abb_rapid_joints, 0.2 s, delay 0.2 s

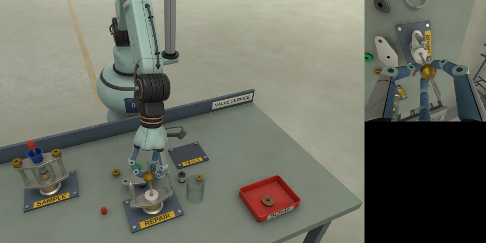R joints 7 36 94 -15 30 42, 592 -114 962, 24 -18 -95, 76 -58 30, 31, tips 0 -20 144, 23 9 146, -23 10 146. Torso joints 315. Base. Camera 1126 -243 1566, -73 31 -61, 40 92 0
MoveAbsJ [7.4,36.4,94.1,-15.2,30.2,42.3], vmax, fine, tool0;
g_MoveTo 31.2;
Set_thumb [0.0,-19.8,144.1];
Set_index [23.5,9.4,145.7];
Set_middle [-23.5,10.2,145.7];
Set_torso [314.6];
Set_base [0.0,0.0,0.0];

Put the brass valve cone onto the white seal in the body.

MoveAbsJ [6.3,40.9,98.6,-32.6,18.6,60.3], vmax, fine, tool0;
g_MoveTo 16.4;
Set_thumb [0.0,-19.6,143.8];
Set_index [15.0,9.0,143.0];
Set_middle [-16.2,8.9,142.8];
Set_base [0.1,0.0,0.0];
